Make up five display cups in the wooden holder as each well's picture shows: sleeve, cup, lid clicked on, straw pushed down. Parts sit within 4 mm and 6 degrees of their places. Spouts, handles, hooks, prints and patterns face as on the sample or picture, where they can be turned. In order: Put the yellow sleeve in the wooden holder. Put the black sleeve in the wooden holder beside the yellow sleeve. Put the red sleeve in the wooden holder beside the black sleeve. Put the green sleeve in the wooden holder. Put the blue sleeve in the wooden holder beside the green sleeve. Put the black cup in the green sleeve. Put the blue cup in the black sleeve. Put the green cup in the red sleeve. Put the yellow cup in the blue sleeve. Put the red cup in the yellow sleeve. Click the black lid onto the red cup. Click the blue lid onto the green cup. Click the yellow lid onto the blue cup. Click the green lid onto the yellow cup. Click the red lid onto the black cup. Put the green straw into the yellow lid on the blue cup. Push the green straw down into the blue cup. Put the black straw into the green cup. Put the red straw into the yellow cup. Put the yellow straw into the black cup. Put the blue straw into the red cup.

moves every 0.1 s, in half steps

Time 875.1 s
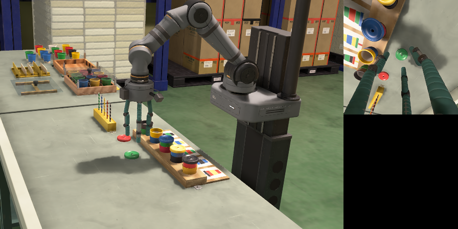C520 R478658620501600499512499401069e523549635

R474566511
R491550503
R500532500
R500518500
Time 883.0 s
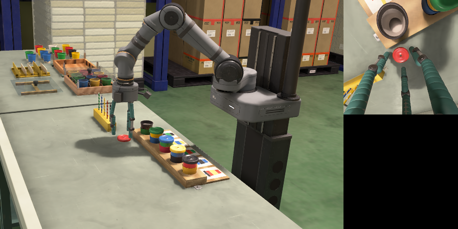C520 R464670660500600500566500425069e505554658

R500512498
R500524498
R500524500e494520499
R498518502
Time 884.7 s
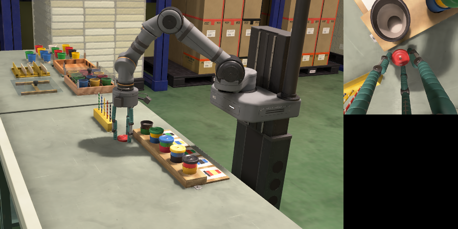C520 R464675660500600500567500425054e503558658

R500486500
R500468500
R504442501
R510420502
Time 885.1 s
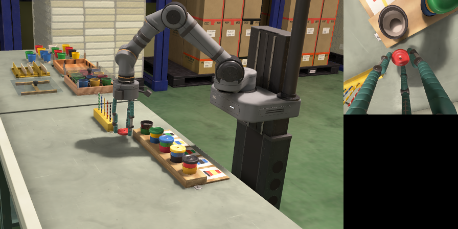C520 R464666660499600500567500425054e507553658

R530414503
R554422506
R575442510
R585466511
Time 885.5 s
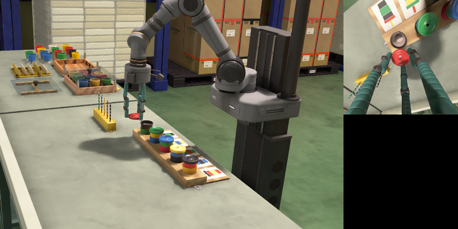C520 R477651662498600499567501425054e521541658

R572494509
R550516505
R526524503
R508518501
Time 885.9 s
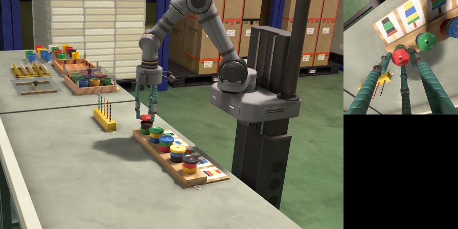C520 R486654663499600500567500425054e528538658

R502510500
hold
hold
hold
R500508500
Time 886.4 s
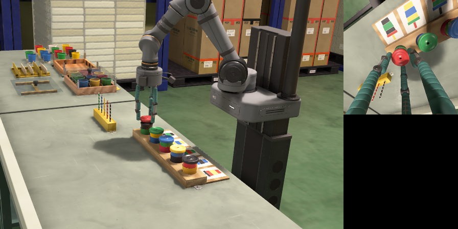C520 R486654663500600500567500425054e527539658

R500516500
R500520500
R500522500
R500520500
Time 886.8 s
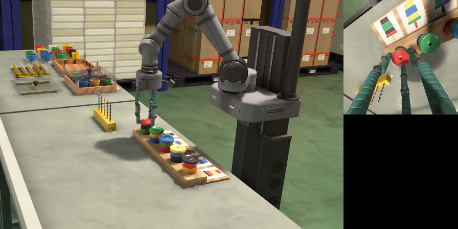C520 R486658663500600500566500425054e525540658

R500520500
hold
R500520500
hold
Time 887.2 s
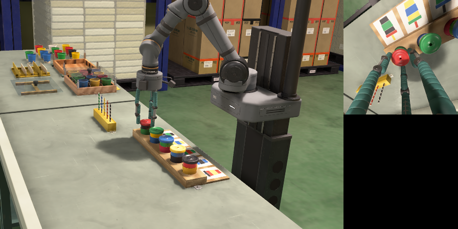C520 R486658663499600500566501425054e525540658

hold
R500510500
R500502500500500498515
R500500500
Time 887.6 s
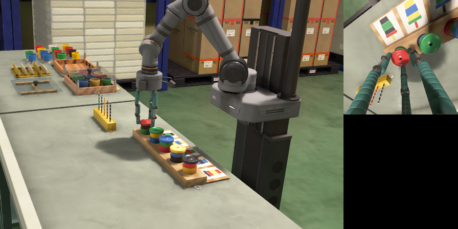C520 R486659663499600500566500425058e525540658

hold
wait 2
R500500500
hold
hold
